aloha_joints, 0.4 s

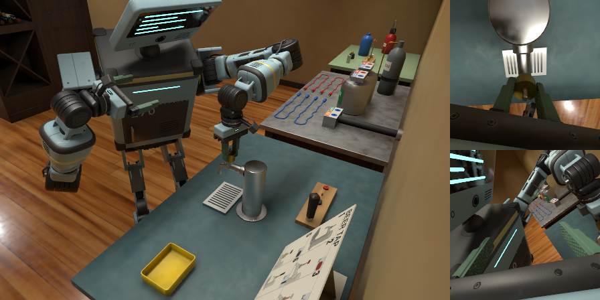R joints 76 18 -10 115 -53 88 -1, 354 -83 1201, -46 88 -7, 82 40 -40, 110. L joints 144 40 -114 117 -74 76 87, 439 171 969, 0 0 -100, 28 -96 0, 33. Torso joints 401. Base. Camera 1204 -208 1533, -76 36 -54, 41 91 2
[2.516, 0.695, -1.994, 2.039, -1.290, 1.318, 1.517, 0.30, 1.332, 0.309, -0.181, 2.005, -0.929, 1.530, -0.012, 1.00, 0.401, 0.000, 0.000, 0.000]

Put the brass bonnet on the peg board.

[2.588, 0.669, -2.076, 2.036, -1.246, 1.259, 2.333, 0.18, 1.334, 0.310, -0.181, 2.005, -0.928, 1.530, -0.011, 1.00, 0.400, 0.000, 0.000, 0.000]
